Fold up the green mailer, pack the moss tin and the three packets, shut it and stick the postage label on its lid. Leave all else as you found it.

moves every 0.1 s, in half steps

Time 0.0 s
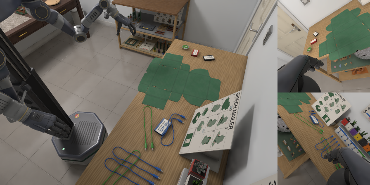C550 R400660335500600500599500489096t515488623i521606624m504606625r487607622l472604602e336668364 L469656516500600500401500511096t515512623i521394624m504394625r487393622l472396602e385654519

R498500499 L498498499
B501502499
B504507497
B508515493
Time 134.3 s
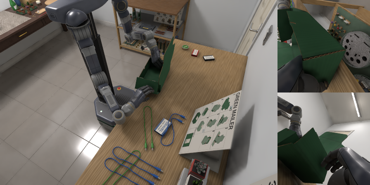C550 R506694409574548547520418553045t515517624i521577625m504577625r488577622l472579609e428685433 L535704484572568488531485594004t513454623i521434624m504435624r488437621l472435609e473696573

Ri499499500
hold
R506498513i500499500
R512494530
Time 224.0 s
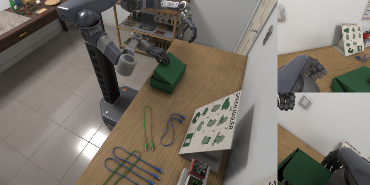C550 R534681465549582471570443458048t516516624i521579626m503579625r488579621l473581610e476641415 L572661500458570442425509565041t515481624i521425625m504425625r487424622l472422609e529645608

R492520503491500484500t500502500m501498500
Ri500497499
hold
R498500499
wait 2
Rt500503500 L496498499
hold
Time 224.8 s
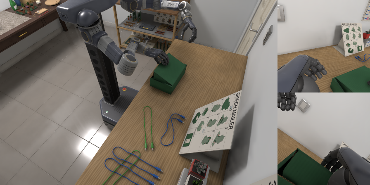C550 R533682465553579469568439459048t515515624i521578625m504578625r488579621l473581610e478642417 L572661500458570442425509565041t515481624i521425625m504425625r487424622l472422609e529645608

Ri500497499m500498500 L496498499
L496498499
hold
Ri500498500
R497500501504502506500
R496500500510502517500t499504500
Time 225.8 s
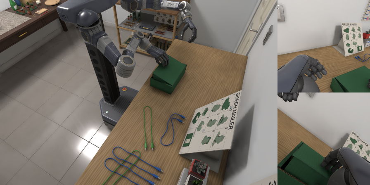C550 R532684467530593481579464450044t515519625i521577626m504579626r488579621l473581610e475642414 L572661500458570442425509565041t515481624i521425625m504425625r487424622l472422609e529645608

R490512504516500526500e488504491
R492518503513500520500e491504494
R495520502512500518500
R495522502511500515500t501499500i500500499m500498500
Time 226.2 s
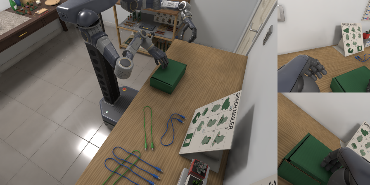C550 R530688468515598491583482448045t514517624i521577626m504576625r488579621l473581610e472644413 L572661500458570442425509565041t515481624i521425625m504425625r487424622l472422609e529645608

R496516500507500509500m500500501
R496508499m500501500
R496502499m500502500
Ri500501500
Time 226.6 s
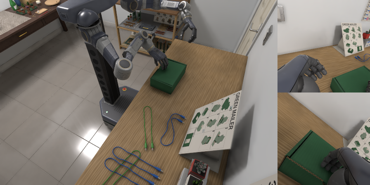C550 R529690468513599493584486447046t515516625i521577625m504577625r488579621l473581610e471645413 L572661500458570442425509565041t515481624i521425625m504425625r487424622l472422609e529645608

Rm500502501
R497480497499500502500t500505500i500496500m500496501r500495500l500493500
R494442493l500491500e507470494
R481428477499496497500t500505500i500496500m500495500l500496500e484464474
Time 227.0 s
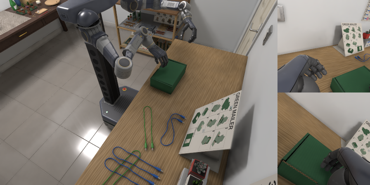C550 R529682467512599493584486448039t515520625i521573625m504573626r488574621l473574610e472642412 L572661500458570442425509565041t515481624i521425625m504425625r487424622l472422609e529645608

R459448451497494492500t500504500i500496501m500495500r500496500l500497500e446474452
R443470432496492490500t500504500i500496501r500496500e409486438
R439480426494490487500i500499500m500498500r500496500e387486438
R439484426494492487500t500513497i500494498m500496499e370482442
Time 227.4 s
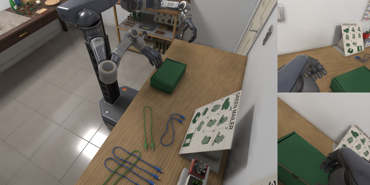C550 R518675452521597490586477454031t515524625i521570626m504570626r488570621l473572610e454638400 L572661500458570442425509565041t515481624i521425625m504425625r487424622l472422609e529645608

R439486426494492489500t500501500i500499500m500499500e353482454
R441484427494490489500e332480472
R441484427496492490500e320478493
R439484426496492490500e309468519
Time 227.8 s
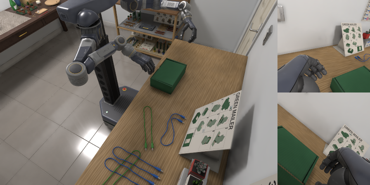C550 R505672436530595488586468461029t515525624i521569626m504568626r488569621l473572610e419633394 L572661500458570442425509565041t515481624i521425625m504425625r487424622l472422609e529645608

R439486426494492487500e305464547
R439486426494492487500e316452573
R439484426494492489500
R454486443495494491500
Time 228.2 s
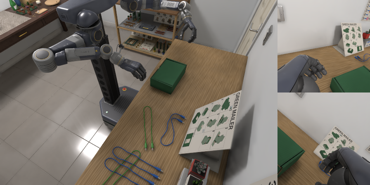C550 R494669422537592485586460467029t515525625i521569626m504568626r488569621l473572610e380623408 L572661500458570442425509565041t515481624i521425625m504425625r487424622l472422609e529645608

R478494474500496496500
hold
hold
hold
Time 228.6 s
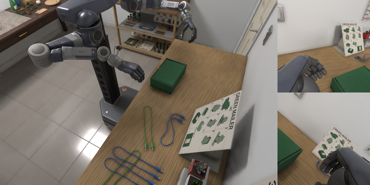C550 R492669418539591486585458469029t515525625i521569626m504568626r488569621l473572610e374620413 L572661500458570443425508565041t515481624i521425625m504425625r487424622l472422609e529645608

hold
hold
R497496503
hold
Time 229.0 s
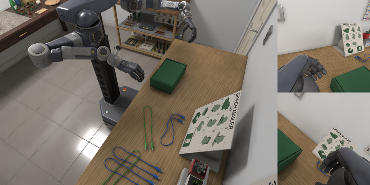C550 R492668418539591486585458469029t515525625i521569626m504568626r488569621l473572610e374619413 L572661500458570442425509565041t515481624i521425625m504425625r487424622l472422609e529645608

hold
R499500502
hold
hold
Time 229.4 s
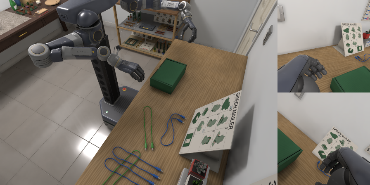C550 R492668419539591486585458469029t515525625i521569626m504568626r488569621l473572610e374620413 L572661500458570443425509565041t515481624i521425625m504425625r487424622l472422609e529645608

B498494500
B495485500
B492474500
R490500492501500498500 B490464500
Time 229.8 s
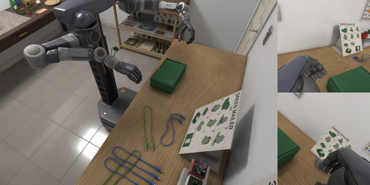C550 R488668415539591486585458469029t515525625i521569626m504568626r488569621l473572610e369620409 L568661496458570442425509565041t515481624i521425625m504425625r487424622l472422609e524645604

B487455500
B484448500
B483443500
B482440500
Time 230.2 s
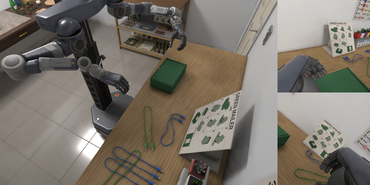C550 R468668395540591486585458469029t515525625i521569626m504568626r488569621l473572610e353620393 L549661477458570443425509565041t515481624i521425625m504425625r487424622l472422609e508645588

B481438500
B481438500
B482440499
B483444499
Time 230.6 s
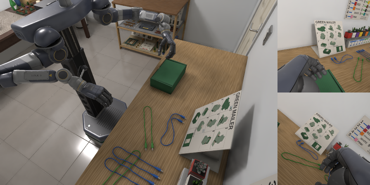C550 R448668375540591486585458469029t515525625i521569626m504568626r488569621l473572610e333620373 L528661456458570443425509565041t515481624i521425625m504425625r487424622l472422609e488645568

B485449500
B487457500
B490466500
B493475500
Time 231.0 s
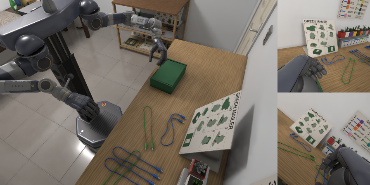C550 R435668362540591486585458469029t515525625i521569626m504568626r488569621l473572610e318620359 L515661443458571443425509565041t515481624i521425625m504425625r487424622l472422609e474645553

B496485500
hold
hold
hold
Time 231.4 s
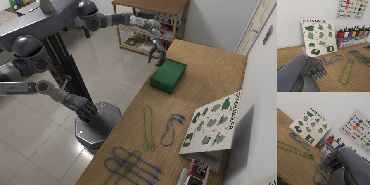C550 R434668361540591486585458469029t515525625i521569626m504568626r488569621l473572610e316620356 L514661442458570442425508565041t515481624i521425625m504425625r487424622l472422609e471645550

hold
hold
R499500454499500497500
R506500414498502495500
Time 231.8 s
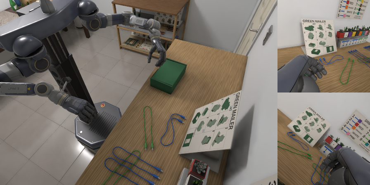C550 R434668354541590485585457469029t515525625i521569626m504568626r488569621l473572610e315619356 L514661442458570443425509565041t515481624i521425625m504425625r487424622l472422609e471645551

R510500399499502493500
R510500399497502492500
R506500399496504494500
R499502400497504492500
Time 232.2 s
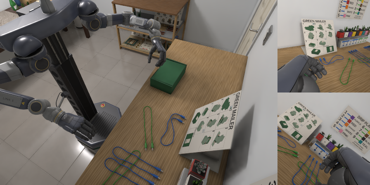C550 R437669332544588483582452468029t515525625i521569626m504568626r488569621l473572610e317614355 L514661442458570443425509565041t515481624i521425625m504425625r487424622l472422609e471645551

R485502402496504490500
R474504403494504489500
R461508409494504487500
R451510413493506486500
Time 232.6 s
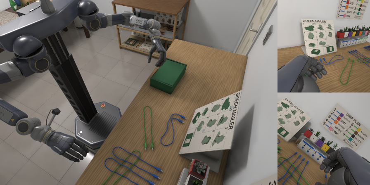C550 R431670311552583478576444468029t515525625i521569626m504568626r488569621l473572610e317615355 L514661442458570443425509565041t515481624i521425625m504425625r487424622l472422609e471645551

R443510417493506486500
R440510418493506484500
R438512419493506484500
R439512420493506484500
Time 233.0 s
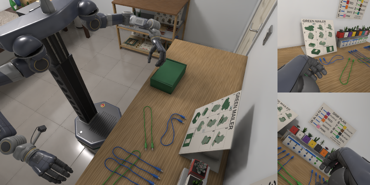C550 R418672292560575472568434468029t515525625i521569626m504568626r488569621l473572610e314622358 L514661442458570443425509565041t515481624i521425625m504425625r487424622l472422609e471645551

R439514420493506486500
R439518422493504486500
R437524425494504489500
R438530428495504491500
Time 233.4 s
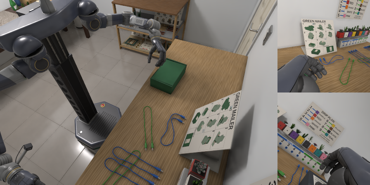C550 R405677274565568466560426469029t515525625i521569626m504568626r488569621l473572610e316630356 L514661442458570443425509565041t515481624i521425625m504425625r487424622l472422609e471645551

R438534428497504492500
R442534434497504492500
R462520461
R486506488
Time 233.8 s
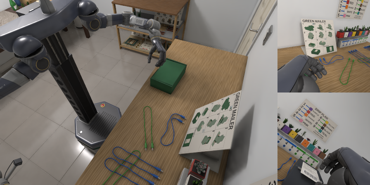C550 R395683263568564464557423470029t515525625i521569626m504568626r488569621l473572610e322638352 L514661441458570443425508565041t515481624i521425625m504425625r487424622l472422609e471645551

hold
hold
hold
hold
hold
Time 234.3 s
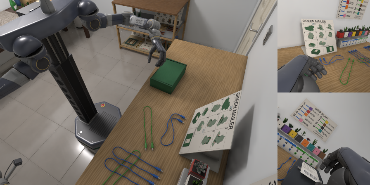C550 R395683263567564464557423470029t515525625i521569626m504568626r488569621l473572610e322638352 L514661442458570443425509565041t515481624i521425625m504425625r487424622l472422609e471645551

R501498503
R501496503
hold
hold
hold
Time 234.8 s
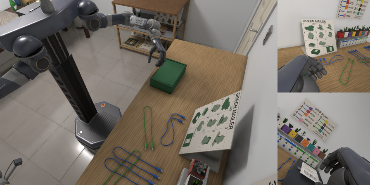C550 R395682263567564464557423470029t515525625i521569626m504568626r488569621l473572610e322638352 L514661442458570443425509565041t515481624i521425625m504425625r487424622l472422609e471645551

R515520495
R532538491
R539536488
R537522483
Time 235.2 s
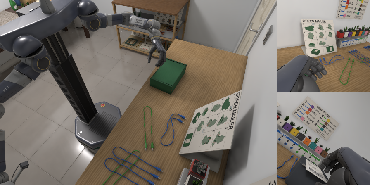C550 R400688261568564464557423470029t515525625i521569626m504568626r488569621l473572610e328643349 L514661442458570443425509565041t515481624i521425625m504425625r487424622l472422609e471645551

R537512483
R534504486
R518498492
R504498500
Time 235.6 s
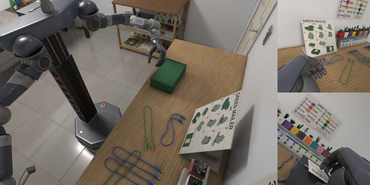C550 R408690257568564464557423470029t515525625i521569626m504568626r488569621l473572610e335645346 L514661442458570443425509565041t515481624i521425625m504425625r487424622l472422609e471645551

hold
hold
Rt500504500i500494500m500495500r500497500l500497500
R499498502t500505500i500493500r500496500l499496500
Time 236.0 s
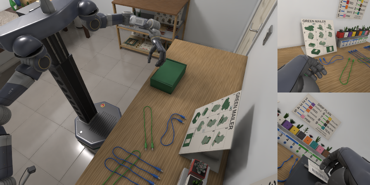C550 R408690257567564464557423470028t515525625i521568626m504568626r488569621l473572610e335645346 L514661442458570443425509565041t515481624i521425625m504425625r487424622l472422609e471645551

Rt500505500i500493500m500494500r500496500l500496500
Rt500505500i500493500m500494500r500496500l500495500
Rt499504500i500493500m500494500r500496500l500494500
Rt499505500i500493500m500494500r500496500l500494500
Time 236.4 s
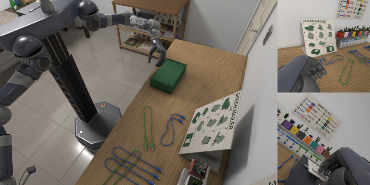C550 R408690257567564464557423470013t515532625i521559626m504560626r488563621l473565610e335645346 L514661442458570443425509565041t515481624i521425625m504425625r487424622l472422609e471645551

Rt500505500i500492500m500494500r500496500l500494500
Rt500505500i500494499m500494500r500496500l500494500
Rt500506500i500497499m500494500r500496500l500494500
Rt500503499i499495499m500498499r500494500l500492500
